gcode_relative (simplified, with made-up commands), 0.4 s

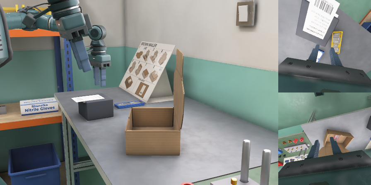R 326 -162 265, 27 2 -96, -2 100 2, 36. L 489 326 122, 1 0 -100, -30 96 0, 36. Base. Camera 182 -874 358, 37 90 -22, 93 -38 -1

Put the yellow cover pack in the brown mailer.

T2 G91 G1 X-3.7 Y20.3 Z-5.9 A-0.1 B0.2 C3.3 S46.5
